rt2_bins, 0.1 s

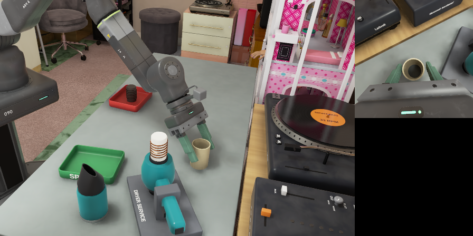R 796 95 846, 60 -6 -80, -9 -100 0, 64. Camera 1101 -506 1356, -46 72 -52, 82 57 5

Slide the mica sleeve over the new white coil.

0 128 128 128 128 128 128 156
